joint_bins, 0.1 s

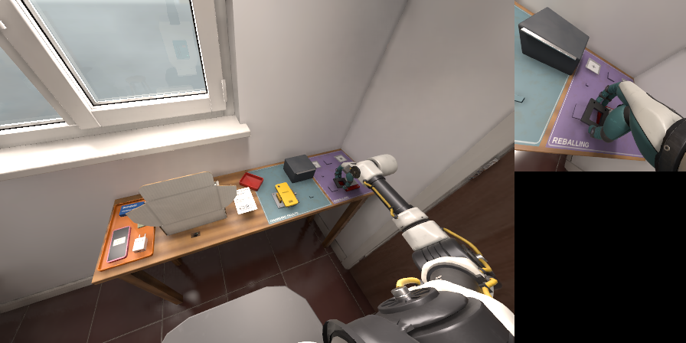R joints 8 57 84 51 -55 9, 472 -580 54, 0 1 -100, 98 -22 -1, 50, tips 15 14 124, 24 79 125, 6 79 125, -10 42 56, -22 42 51. Torso joints 306. Base. Camera 102 -33 647, 66 -23 -71, -32 -95 2

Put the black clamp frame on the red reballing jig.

148 125 102 142 121 90 94 128 128 128 128 128 128 128 128 128 128 128 128 128 128 128 128 128 128 128
